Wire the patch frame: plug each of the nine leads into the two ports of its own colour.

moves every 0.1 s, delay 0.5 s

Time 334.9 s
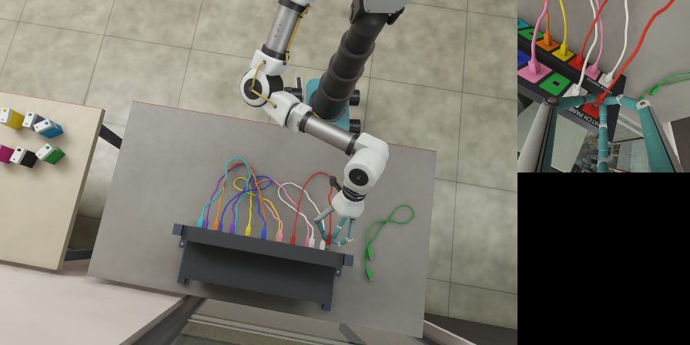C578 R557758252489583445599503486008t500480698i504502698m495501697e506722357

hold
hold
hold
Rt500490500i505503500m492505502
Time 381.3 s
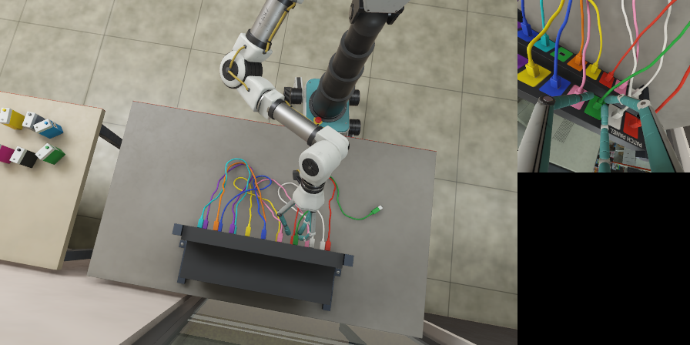C578 R532759257491581442599499484019t500471699i508504700m492506700e491725372

R519478519500488500500m502497498
R527485518500483500500m500504501
R531492515500479500500m498506502
R534497513500477501500
R535499512500476501500
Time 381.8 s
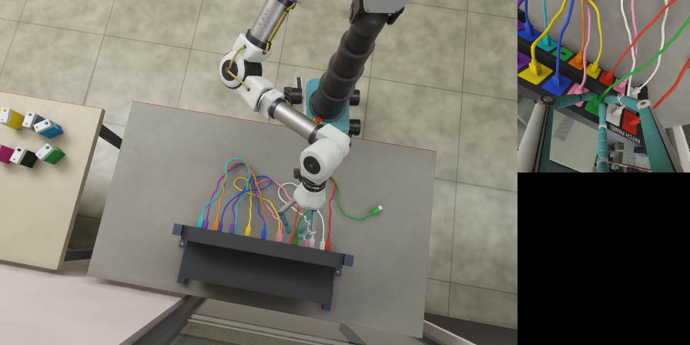C578 R533755259491581442599500485017t500471699i508504700m494498698e490724372

R535499511500476500500
R534499510500476500500
R534499510500477500500
R534500510500476500500
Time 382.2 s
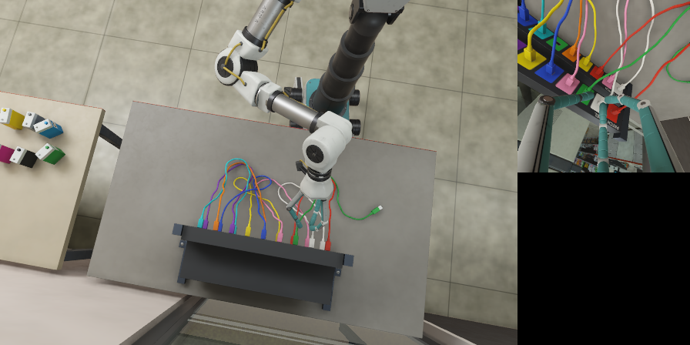C578 R543751264504581441600500506018t500471699i508504700m493503699e487723373

R535500510500476500500
R534499510500476500500
R533500509500476500500
R532502509500476500500
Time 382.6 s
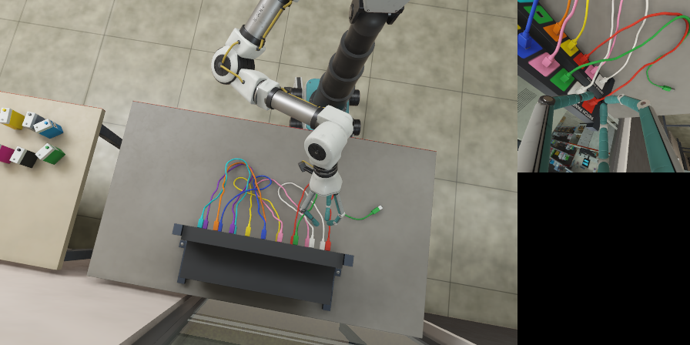C578 R555752267518581444595501532018t500471699i508504700m493504699e485721373

R531506508500476500500
R529510508500477500500
R526516506500477500500
R524521506500477500500
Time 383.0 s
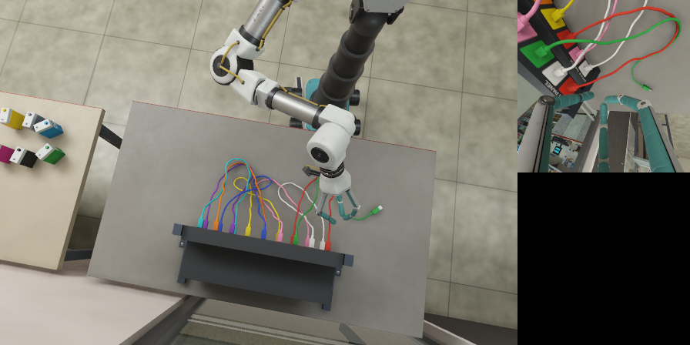C578 R566752270532581451583501556018t500471699i508504700m493504699e484719371

R522525505500476500500
R521527504500476500500
R520528504499476500500
R520528504499477500500
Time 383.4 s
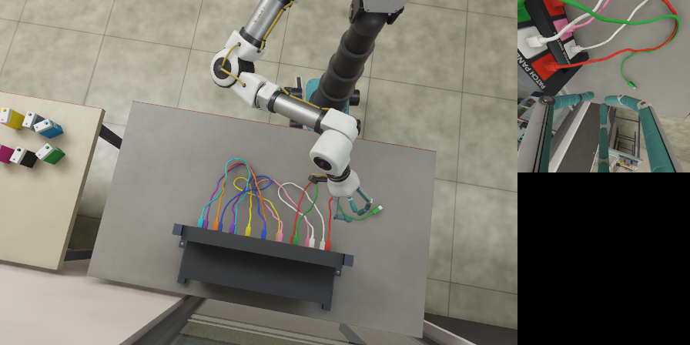C578 R576755273544581461565501576018t500471699i508504700m493504699e486717368

R520529504499477500500
R520528503500477500500
R521529503500476500500
R521529503500476500500
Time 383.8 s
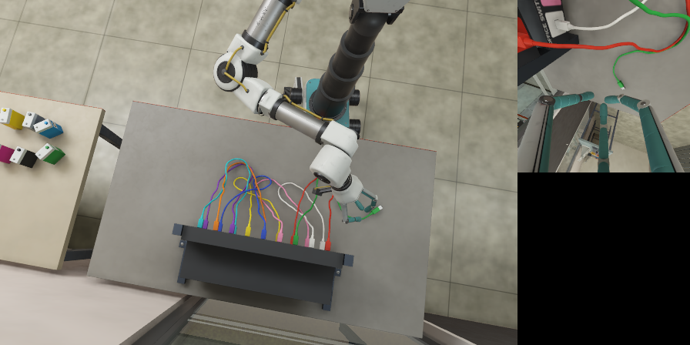C578 R584764275552581474543501590018t500471699i508504700m493504699e488716364

R522528502499476500500
R522529503499476501500
R522529502499477501500
R521529503499478501500
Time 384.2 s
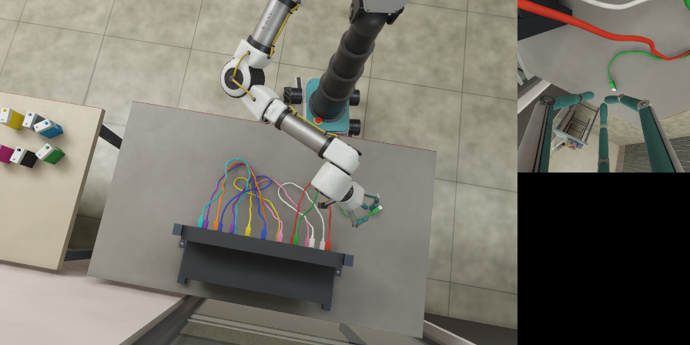C578 R590774277558581488518501598018t500471699i508504700m493504699e494716360

R518529502500481500500
R513526502500486500500
R508518502500491500500
hold
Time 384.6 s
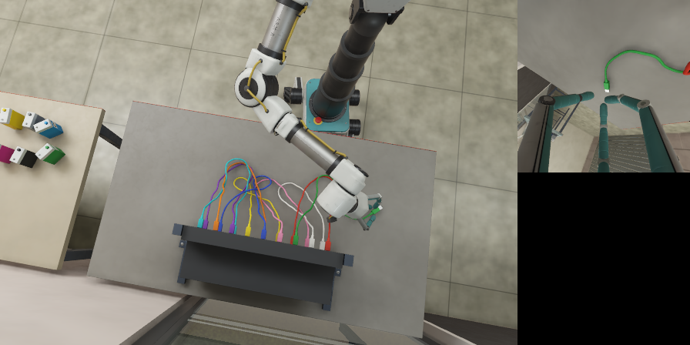C578 R597783278558581504491502600018t500471699i508504700m493504699e505716353

hold
hold
hold
R501499501
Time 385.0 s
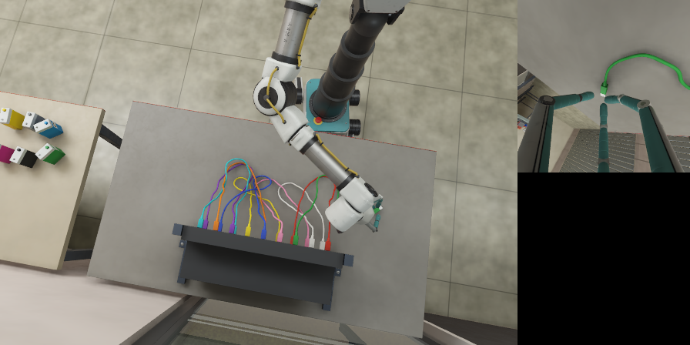C578 R602793279557581515473502596018t500471699i508504700m493504699e516716348

hold
R501504501
R502511502
R503517502
R504519501499500500500
R503515500
hold
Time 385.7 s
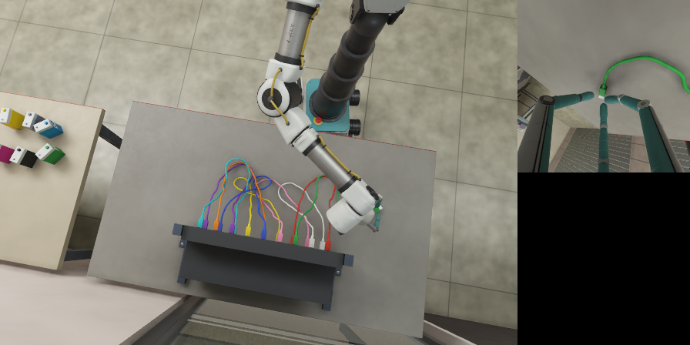C578 R602793279557581515472502596018t500471699i508504700m493504699e517716348

hold
Rm500500501
R501500501i502500500
Ri503501500m501500501
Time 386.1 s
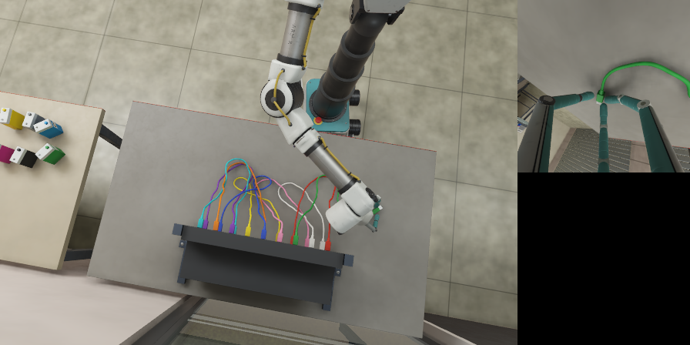C578 R603799279557581515472502596018t500471699i508504700m493504699e520718349

Rt500510501i495495496m511494496
Rt500515497i490493494m515491493
Rt500518495i489493495m512493494
R501499501t500519494i493498498m506496496
Rt500519494i495498499m504496497
Rt500519494i493495498m506493496
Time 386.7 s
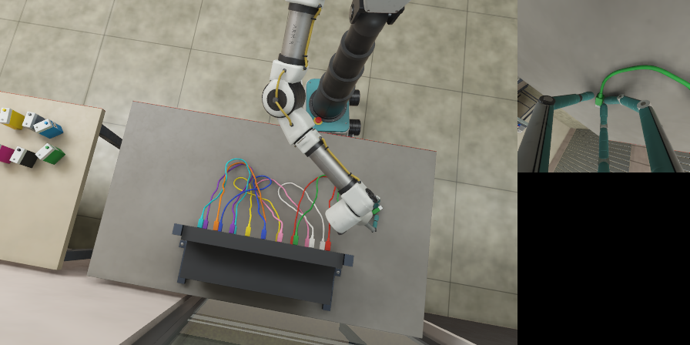C578 R603800279557581514472503596017t500472699i506504699m493505700e520718349

Rt500518493i490489495m510486493
Rt500518493i490484494m511482493
Ri490481492m509480492
Ri491480492m509480492
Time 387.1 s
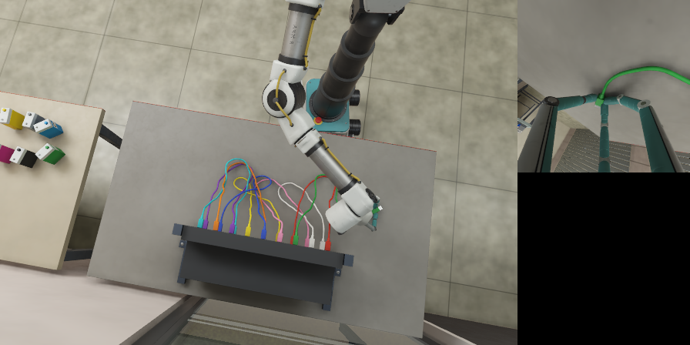C578 R603800279557581514472503596009t500482698i504505698m495506699e520718349

Ri491480492m510480492
hold
hold
R501488501
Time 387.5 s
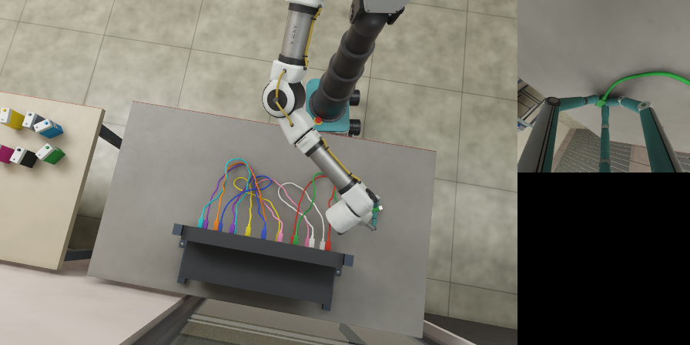C578 R603800279557581514472503596008t500484697i503505698m494506699e520718349

R500478502500502500500
R495468506500508500500
R490465512500515500500
R486467517501521500500
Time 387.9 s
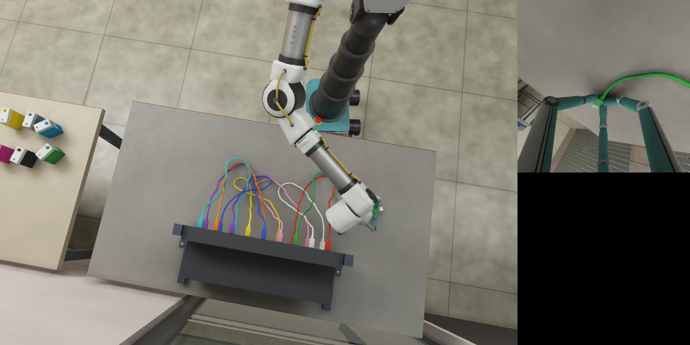C578 R603800279557581514472503596007t500481698i502503697m493503698e520718349

R485469518500524499500
R485474519501524499500
R484476519500524499500
R484478520501524499500
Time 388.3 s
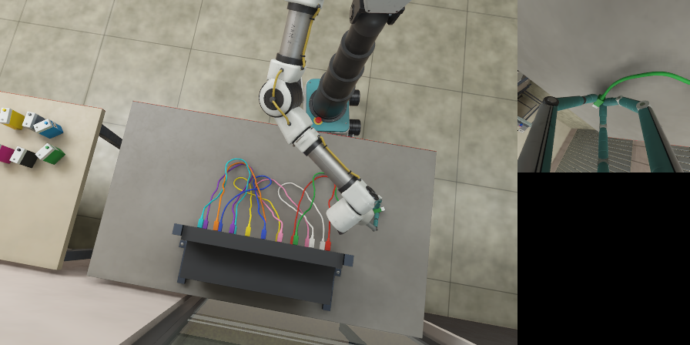C578 R602794280557581512476503597007t500481698i502502697m493502698e513718351

R483480520500525499500
R482482521500525499500
R481483521500525499500
R481485521501524499500
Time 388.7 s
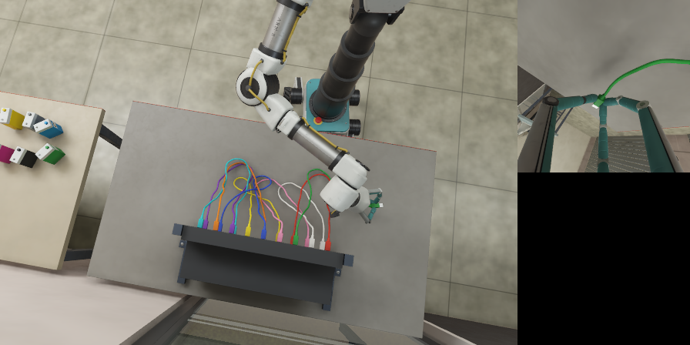C578 R597784284559581497502503600007t500481698i502502697m493502698e498721361

R481485521501524500500
R480485520500524500500
R480485520500525500500
R478485518500525499500
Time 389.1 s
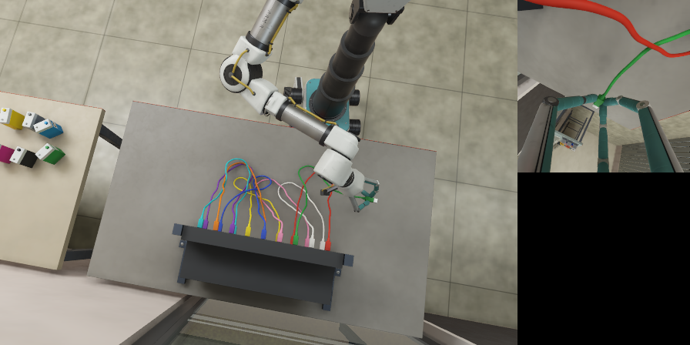C578 R591778289556581481529503596007t500481698i502502697m493502698e488723373

R476485516500525499500
R472485512500525500500
R468484508500525500500
R461484501500524500500
